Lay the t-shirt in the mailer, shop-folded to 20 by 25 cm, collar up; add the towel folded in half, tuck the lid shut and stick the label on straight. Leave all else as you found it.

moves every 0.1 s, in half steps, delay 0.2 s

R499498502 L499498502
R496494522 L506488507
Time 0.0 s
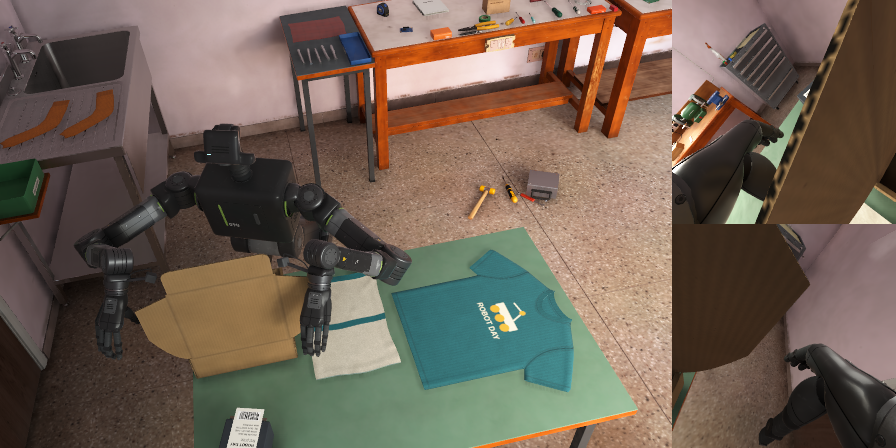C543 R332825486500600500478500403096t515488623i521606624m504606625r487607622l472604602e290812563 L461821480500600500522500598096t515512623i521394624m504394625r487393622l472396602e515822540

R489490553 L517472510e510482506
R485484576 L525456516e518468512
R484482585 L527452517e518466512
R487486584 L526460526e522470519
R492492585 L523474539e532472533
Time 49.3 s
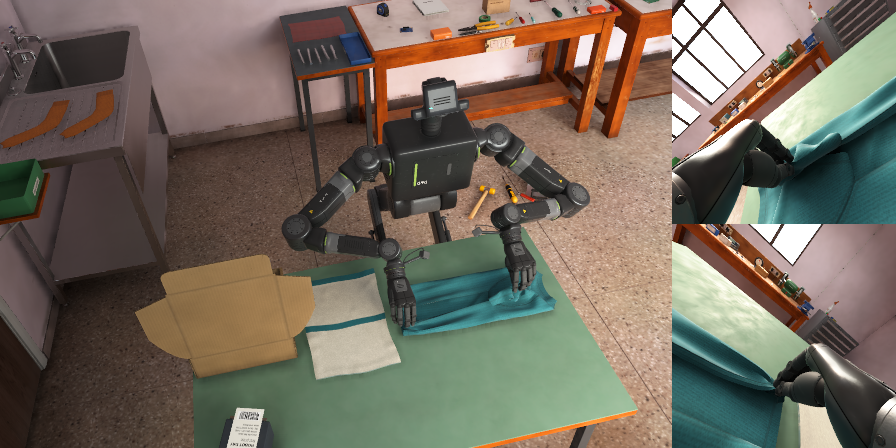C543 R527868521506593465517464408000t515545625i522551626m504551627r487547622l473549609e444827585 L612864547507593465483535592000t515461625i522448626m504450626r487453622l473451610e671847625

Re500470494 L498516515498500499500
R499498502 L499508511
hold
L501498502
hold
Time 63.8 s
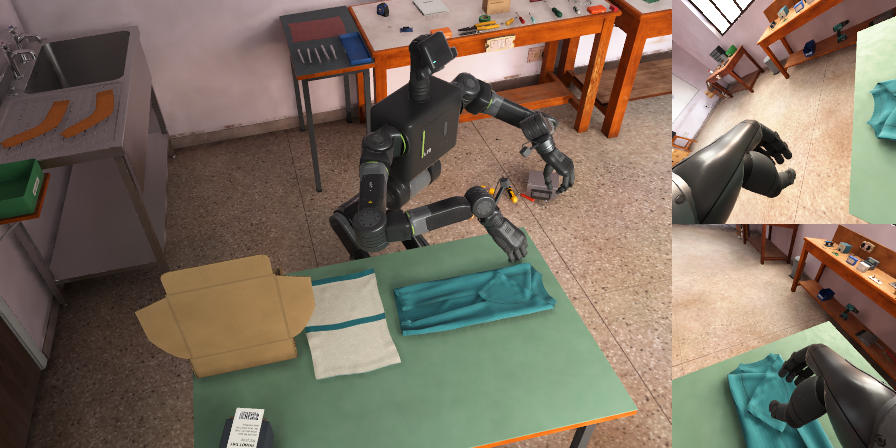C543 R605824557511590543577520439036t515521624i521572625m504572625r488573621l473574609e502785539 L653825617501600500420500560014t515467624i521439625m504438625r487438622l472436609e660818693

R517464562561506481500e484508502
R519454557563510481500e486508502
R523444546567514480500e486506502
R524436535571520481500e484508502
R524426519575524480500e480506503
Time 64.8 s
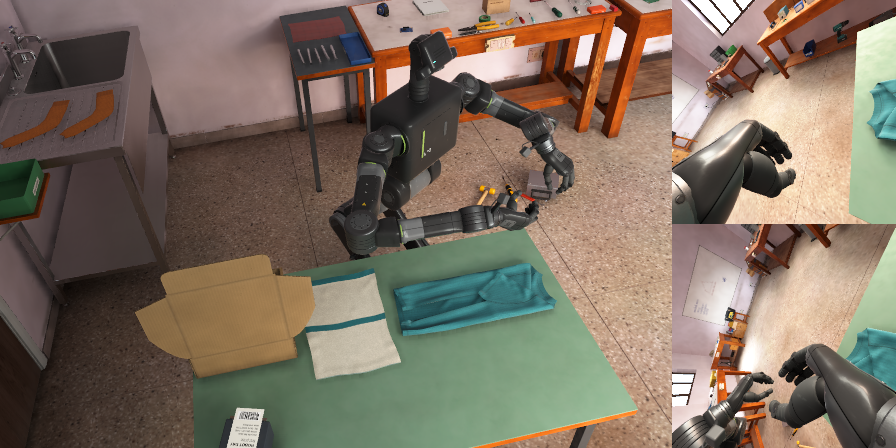C543 R618793571554491584573555459036t515521624i521572625m504572625r488573621l473574609e495789540 L653825617501600500420500560014t515467624i521439625m504438625r487438622l472436609e660818693

R513464393583552494500e481508505
R505484379582556499500e481508505
R494508371581558501500
R483532366581560507500e481506505
R469556370580560512500e481504505
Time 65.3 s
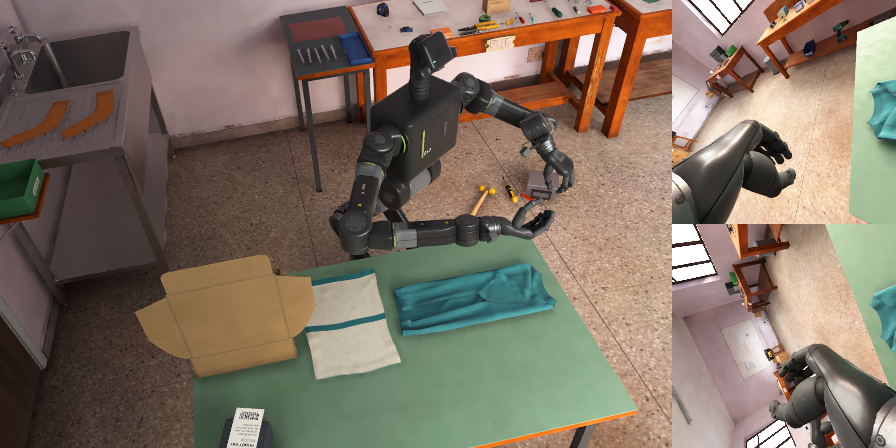C543 R621784541579446528560576476036t515521624i521572625m504572625r488573621l473574609e491790541 L653825617501600500420500560014t515467624i521439625m504438625r487438622l472436609e660818693

R458582373583562517500
R444604383582564521500e481504505
R436610407578560522500e489506505
R433620427579558524500e495508503
R439618444582556521500e508508500
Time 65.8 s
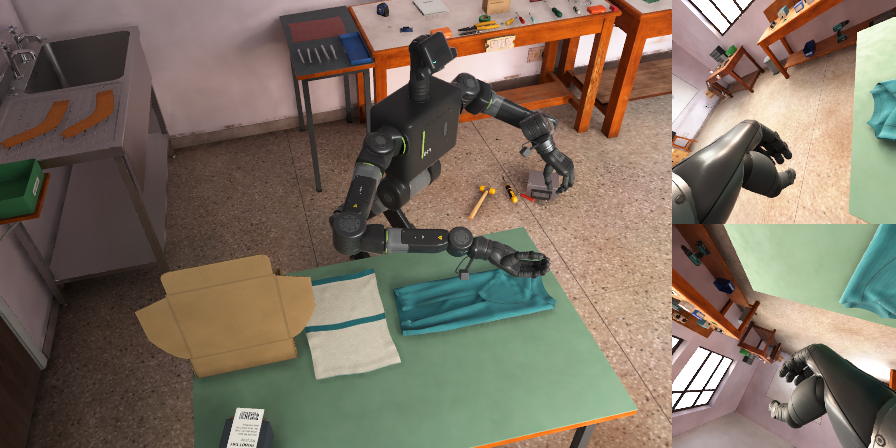C543 R612803511582460458545589502036t515521624i521572625m504572625r488573621l473574609e487791542 L653825617501600500420500560014t515467624i521439625m504438625r487438622l472436609e660818693

R462614458587558516500e531516494
R497600474595562506500e565528489
R533584491597564499500e592536488
R553564511592560496500e602536493
R557550528582552499500e601532500
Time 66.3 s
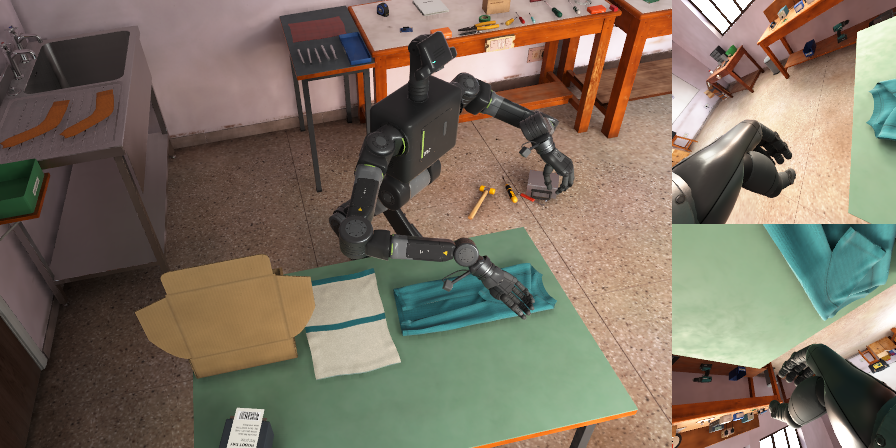C543 R602833497549521416547575546036t515521624i521572625m504572625r488573621l473574609e492795542 L652825617501600500420500560014t515467624i521439625m504438625r487438622l472436609e660818693

R555538543575544501500
R554526554569536504500
R552516561566528505500
R551508565562524506500
R547504568556520508500
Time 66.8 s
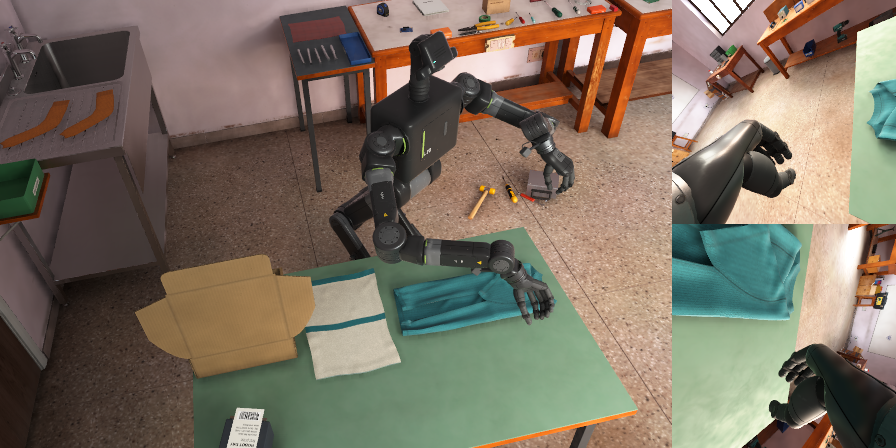C543 R616847508516578440570534562036t515521624i521572625m504572625r488573621l473574609e520802542 L653825617501600500420500560014t515467624i521439625m504438625r487438622l472436609e660818693

R543496569550516507500
R537494569547512506500
R532490564543510505500
R528490557537508507500
R524488550531506506500
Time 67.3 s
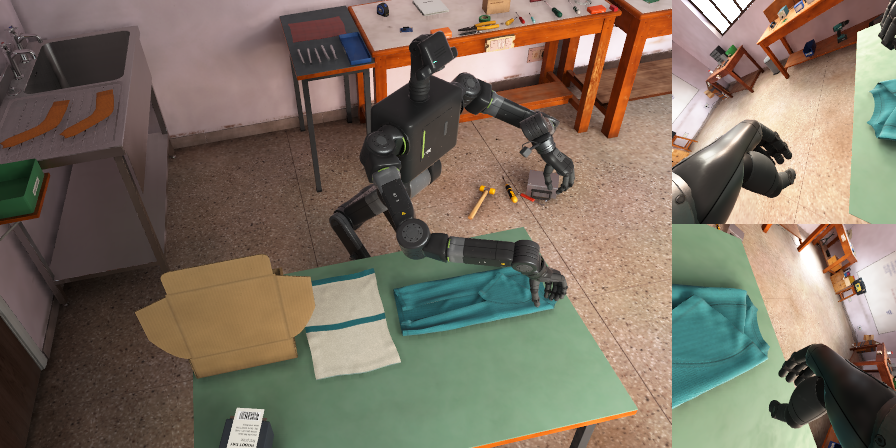C543 R625848524506597475577512563036t515521624i521572625m504572625r488573621l473574609e533803545 L653825617501600500420500560014t515467624i521439625m504438625r487438622l472436609e660818693

R520488542526504505500
R513490534519504503500
R509490525513502503500
R504494514507500502500
hold
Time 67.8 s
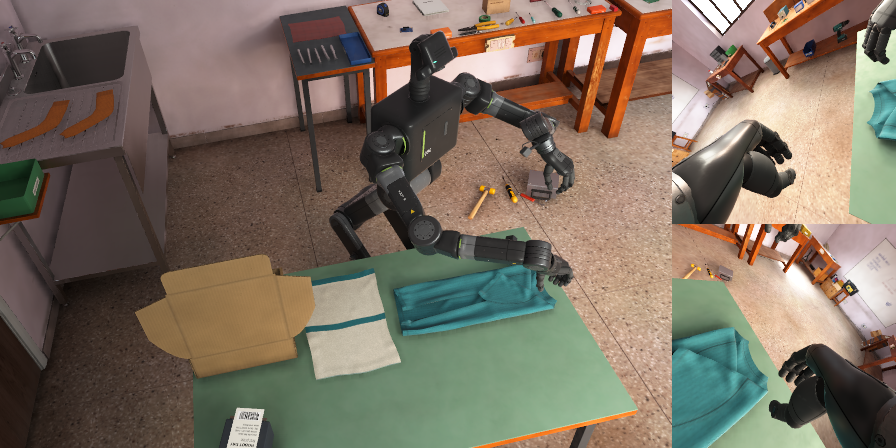C543 R630846536500600498580501561036t515521624i521572625m504572625r488573621l473574609e542803548 L653825617501600500420500560014t515467624i521439625m504438625r487438622l472436609e660818693

R499498502
hold
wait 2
R501504502t500501500i500499500r500496500l500497500 L486514477500494500500t500506500i500494500m500495500r500494500l500494500e503492479
R501510502t500509498i500496499m500498499 L471532454500488500500t500508500i500492500m500493500r500493500l500493500e503484458
R502514501t500502500i500498500m500498500r500499500l500499500 L463542440500484500500r500494500l500494500e501480444
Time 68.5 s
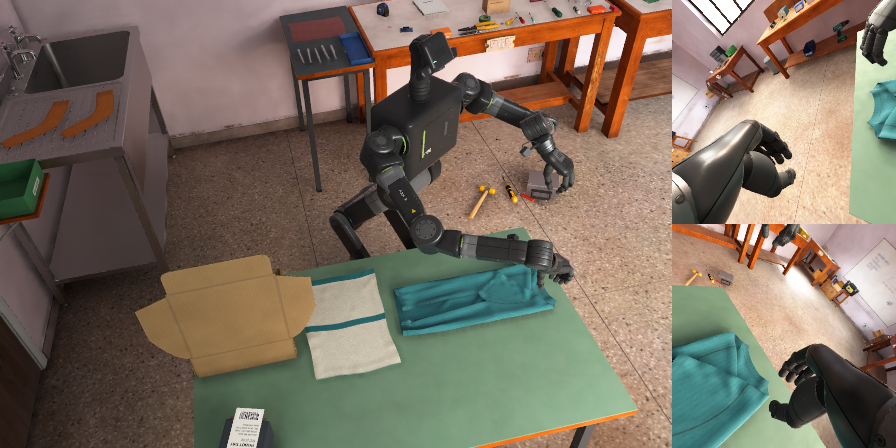C543 R631846537500600500579500561036t515521624i521572625m504572625r488573621l473574609e543803549 L653825617501600500420500559014t515468624i521439625m504438625r487438622l472436609e660817692

R502512499502502499500t500506499i500497500m500498500r500499500l500499500 L464540437500482500500e501478442
R503512503t501516496i500492499m500495499 L465540439498482501500e496476437
R503512503t500500501i501500500m500499500 L465540439498484501500e486488433
R503512503t500494502i500502501 L466540441500484500500e474506433
R502512501m500501501 L466540441500484500500e465518431
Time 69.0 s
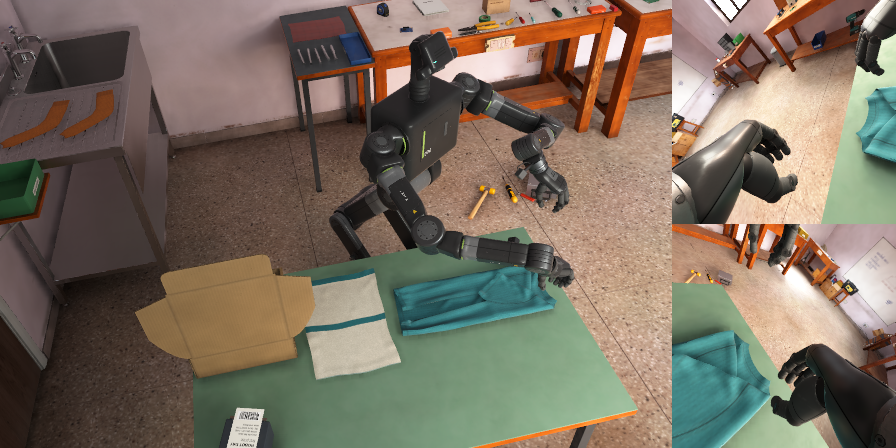C543 R632849537500600501580500560022t515531623i521567625m504569625r488570621l473572609e544804549 L645835603500600500413500549029t515475624i521431625m504431625r487431622l472429609e660813680

R503512503 L464542441500484500500e460520434
R503512503 L464542441498484501500e458518437
R503510503 L466540441498484499500e462500436
R503514503 L466540443498484499500e469484438
R503520503 L474540455e479478452
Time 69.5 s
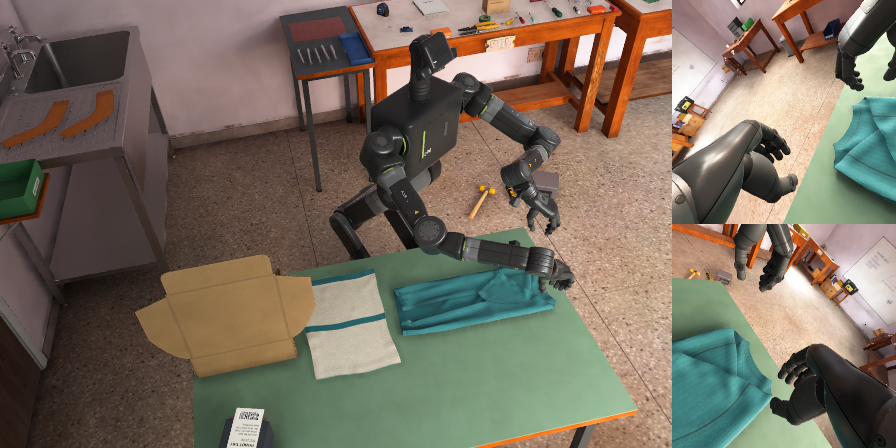C543 R633853537500600501580500560029t515525625i521569626m504569625r488569621l473571609e545805551 L637846588500600501407500536029t515475624i521431625m504431625r487431622l472429609e651816664

R505526503 L482542472500496500500e484494471
R505530503 L489544482e484510486
R506530507 L487544483e480516487
R505530505 L487544481498500501500
R505530503 L487542483
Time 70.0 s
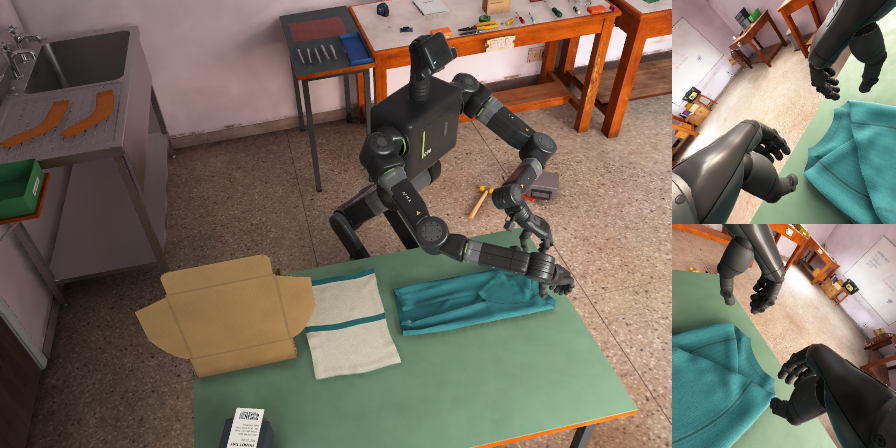C543 R634859537500600501580500560029t515525625i521569626m504569625r488569621l473571609e547808552 L631857577500600501404500529029t515475624i521431625m504431625r487431622l472429609e645814654

R502528501 L493536489
R501526504 L497530497
R499524502 L501524502
R499522504 L501522504
R499516502 L499516502
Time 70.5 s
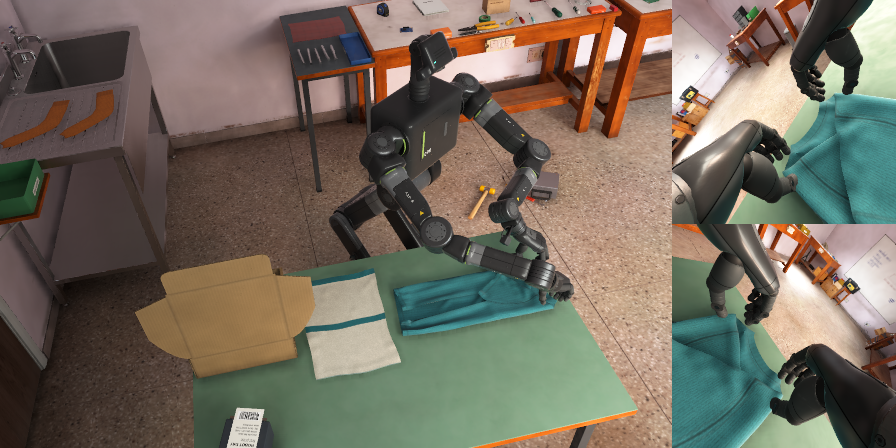C543 R635868538500600501580500560029t515525625i521569626m504569625r488569621l473571609e550810556 L629868574500600500404500529029t515475624i521431625m504431625r487431622l472429609e640819652

R501510502 L501512502
R501506502 L501508502
R499506502 L501508502
R499506502 L499506502
R499506502 L499506502
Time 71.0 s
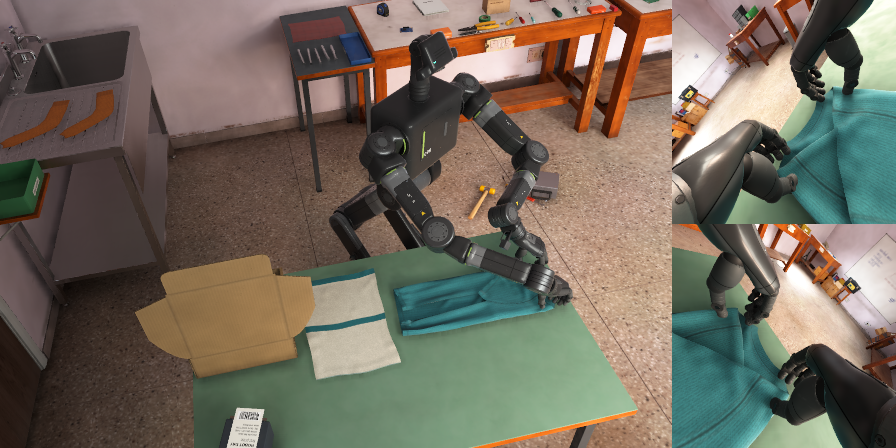C543 R635872538500600501580500560029t515525625i521569626m504569625r488569621l473571609e551812557 L629872574500600500404500529029t515475624i521431625m504431625r487431622l472429609e640820652

hold
R499504502
Lt500500501
hold
hold
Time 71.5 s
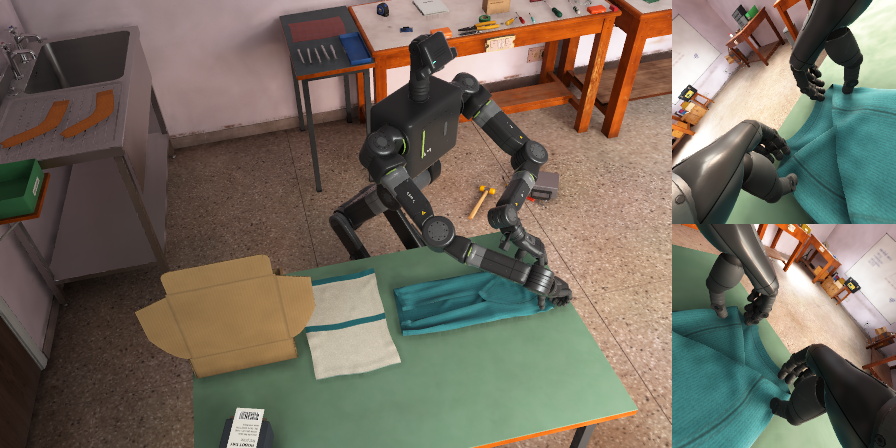C543 R635872538500600500580500560029t515525625i521569626m504569625r488569621l473571609e552812557 L628873574500600500404500529029t515475624i521431625m504431625r487431622l472429609e639821652

R499504502499500498500t499499499 Lt501501500
Rt499504500i500496500m500497500r500497500l500497500 Lt501497500i500503500m500503500r500503500l500503500
Rt500506500i500494500m500495500r500495500l500495500 L501502502t500494500i500505500m500505500r500505500l500505500
Rt500504500i500493500m500495500l500495500 Lm500505500r500505500l500505500
Rt500506500i500493500m500495500r500495500l500495500 L501504502t500494500i500505500m500505500r500505500l500505500
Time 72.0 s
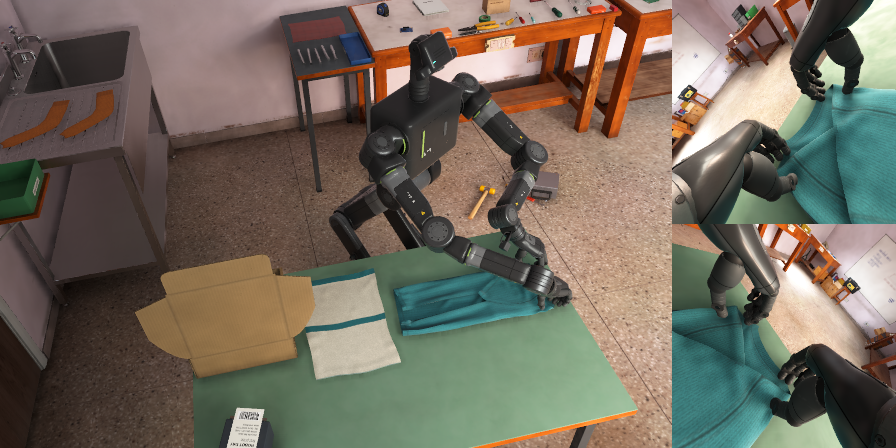C543 R635872538500600500580500560027t515525624i521567626m504567625r488568621l472570609e551812557 L628872574500600500404500529026t515474625i521433625m504433625r487432622l472431609e639821652

Ri500493500m500495500r500495500l500494500 Lt501494500i500505500m500505500r500505500l500506500
Rt500506500i500493500m500495500r500495500l500494500 Lt501494500i500505500m500506500r500505500l500506500
Rt500507499i500493499m500494499r500495500l500494500 Lt501493500i500506500m500506500r500505500l500506500
Rt500507499i500492499m500494500r500495500l500494500 Lt501492499i500506500m500506499r500505500l501506500
Rt500507499i500493499m500495500r500495500l500494500 Lt501496499i500506500m500507499r500506500l501506500
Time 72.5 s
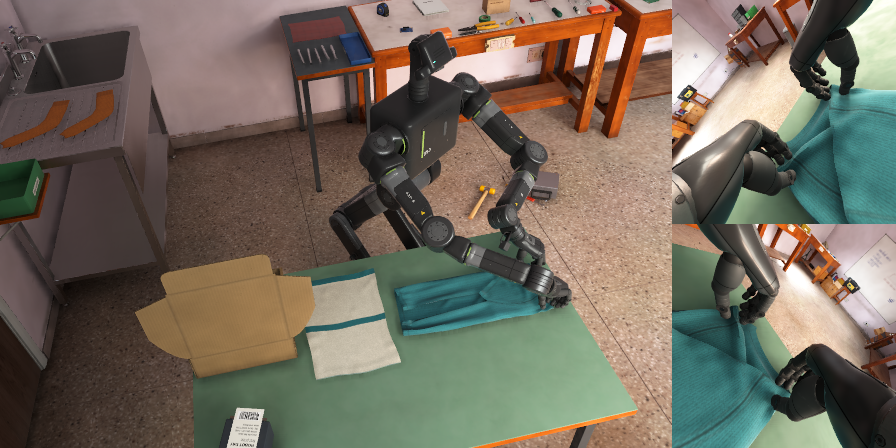C543 R635872537501600500580500560013t515530625i521557626m504559626r488560622l472561610e552812557 L628872573500600500404500529013t514468625i521440626m504441626r487441622l472440609e639821652

Rt500506500i500494499m500495500r500495500l500494500 Li500506500m500506500r500506500l500506500
Rt500501500i500495499m500494500r500495500l500494500 Li500506499m500506499r500506500l500506500
Rm500494500r500495500l501495500 Li500507498m500507499r500506500l500505500
Rt500503499i500499500m500496499r500494500 Lt501490497i499505498m500504498
Rt501520494i499492497m500496497r500496500 Lt503474490i498511495m501507496
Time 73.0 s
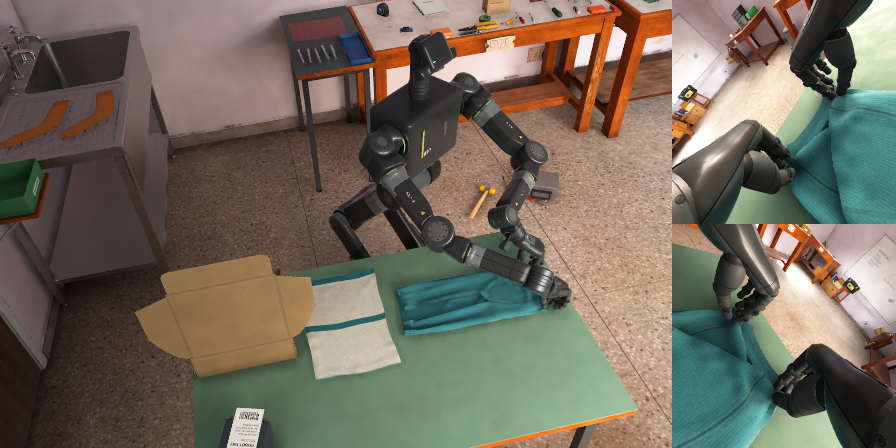C543 R635872537501600500580499560002t515533625i521549625m504552626r487552622l472551610e552812557 L628872573500600500404500529003t515466625i522449625m504448626r487449622l472449610e639821652

Rt503535485i498484493m501493495 Lt505461481i497518491m501510494
Rt505544476i497478488m501490493 Lt506458477i498521489m501511493
hold
Rt506542477m501491495 L501502504i497525488m503511494
hold
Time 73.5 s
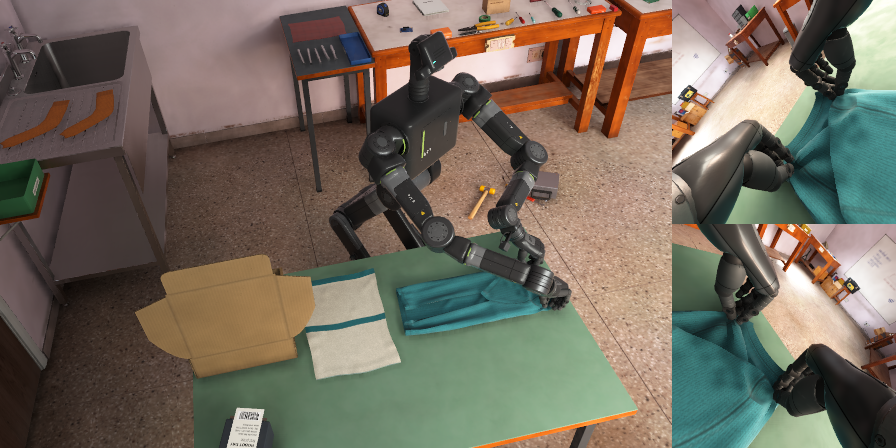C543 R635872537501600500580499560000t515538624i521549625m503548624r487547622l473549610e551812557 L628873573500600500404500529000t515459624i522448626m502451624r487453622l472451610e639821652

Ri496476487 Li497526487
Li497526487
Lt505464479
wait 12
R499496502 L499496502
R497490503 L499488502
R497486503 L499484502
R497482503m502490495 L499480502
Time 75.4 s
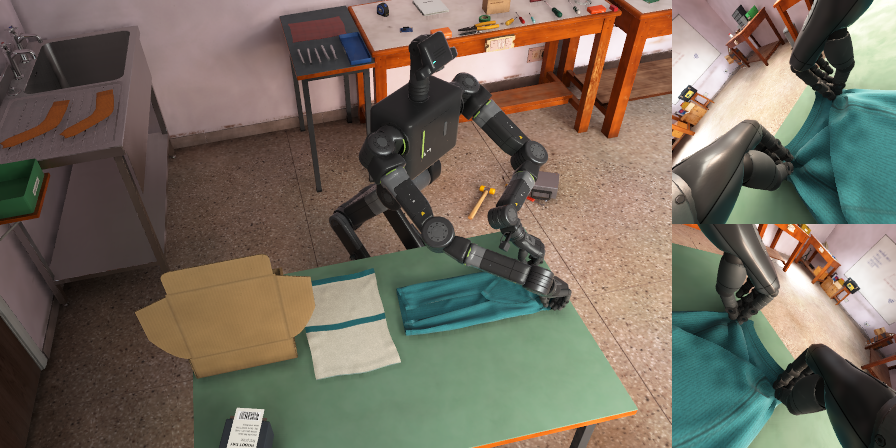C543 R635872538501600500580499560000t514541624i522549625m503549624r487547622l473549610e551812557 L628873574500600500404500529000t516457623i522448626m502451624r487453622l472451610e639821652

R497480503 L497480503t505465479
R497478503 L497478503m503510495
R494470502501500498500e486488487 L494470502501500498500e504482491
R492460500501500496500 L492460500501500496500
R487452499500500494500t507537478m503489494 L487454499500500494500
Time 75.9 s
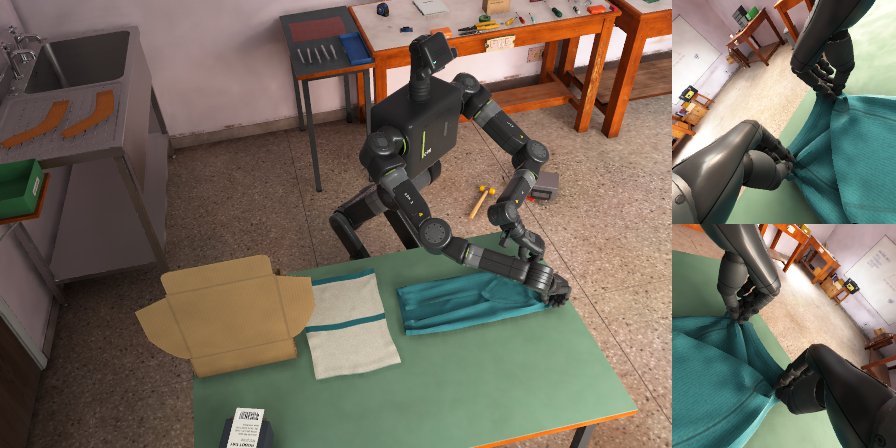C543 R634868538501600500580499560000t514542623i522549625m502549625r487547622l473549610e548811554 L628868574500600500404500529000t516456623i522448626m502452624r487453622l472451610e640819651

R486452502500500494500 L486452502500500494500t505465479
R486452502502500493500 L486452502502500493500
R488452501502500493500 L488452501502500493500
R490454501502500493500t506537478m499487494 L490454501502500493500
R490454501500500494500 L488454501500500494500e497474482
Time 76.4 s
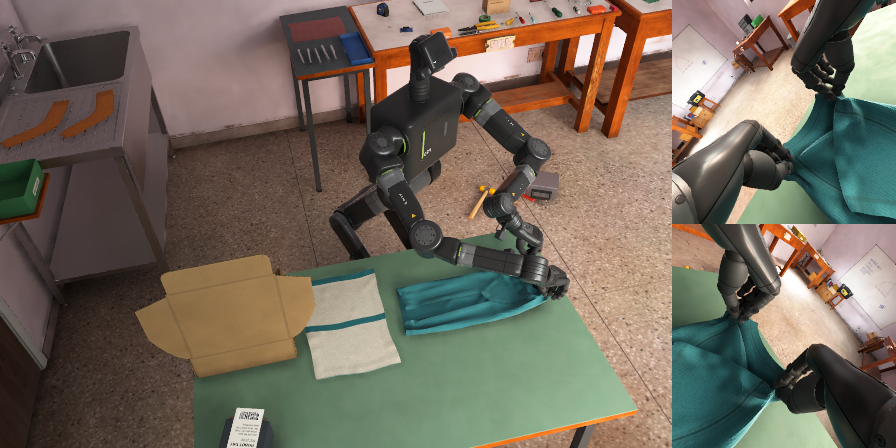C543 R631857537506600501580494560000t515543623i523549625m506550625r487547622l473549610e540809550 L625857573506600501404505529000t516456623i522448626m502452625r487453622l472451610e640814647

R488452503500500494500 L488452501500500494500e501462479
R486452502502500493500t506537478 L488454501500498494500e504452478
R486452502502500493500m503486492 L488452501502500493500e502446477
R488456501500500494500m503485492 L488456501502500493500e501448479
R494470502 L492470502501500496500e501464487
